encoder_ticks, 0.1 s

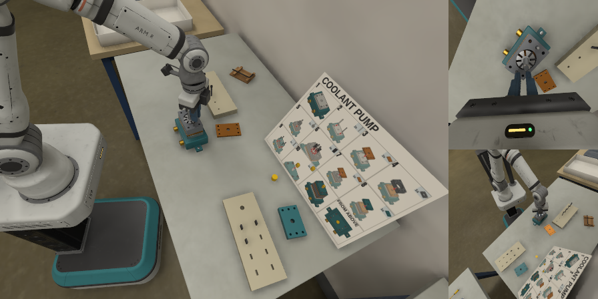R joints -19 19 112 0 49 45, 506 157 123, 0 0 -100, 43 90 0, 11. Torso joints 485. Base. Camera 526 -362 693, 9 56 -83, 100 -8 5
1828,2268,3318,2050,2605,2560,11,485,0,0,2048

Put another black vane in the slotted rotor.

1887,2257,3304,2049,2630,2553,14,485,0,0,2048
